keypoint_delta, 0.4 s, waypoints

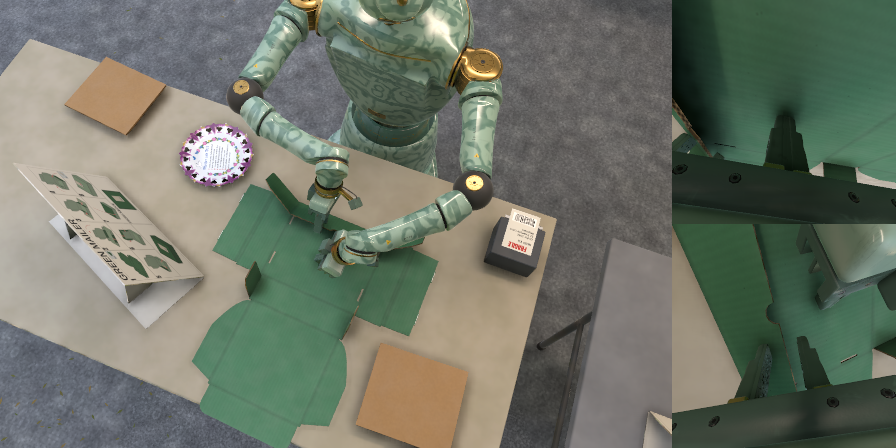R -19 1350 604, -13 93 -33, -38 -36 -85, 30. L -22 1382 518, -47 87 19, -40 -2 -92, 0. Base. Camera 2140, 1 91 41, 100 -1 0

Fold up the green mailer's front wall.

R513465532501500502498496494 L500512500501501500501501500
